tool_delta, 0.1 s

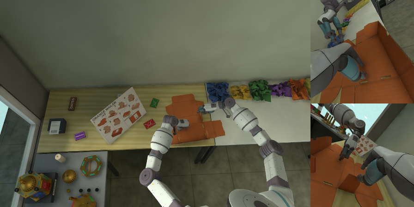R 360 1678 816, -47 88 7, -88 -47 -3, 9, tips 25 39 152, 23 83 155, 8 54 93. L 206 1754 699, 0 100 0, -93 0 -36, 10, tips 21 -37 154, 23 -80 155, 8 -55 93. Base. Camera 2578, -1 88 47, 100 1 0

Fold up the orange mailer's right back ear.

R502515516505500500505t498495501i500500500m500500499 L500500513499500500507t499501500i498490502m500501500 B500500500
